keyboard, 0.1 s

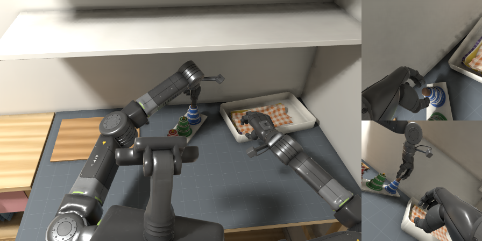R 246 748 792, -19 79 58, -24 -61 75, 30, tips 15 24 124, 21 69 125, 4 69 125, -13 70 122, -28 72 109. L 59 744 950, 0 100 0, -7 0 -100, 34, tips 15 -22 124, 23 -71 125, 6 -71 126, -10 -40 66, -22 -40 59. Base. Camera 855, 0 67 74, 100 -1 0

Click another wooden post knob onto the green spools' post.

R> x1 L> r4
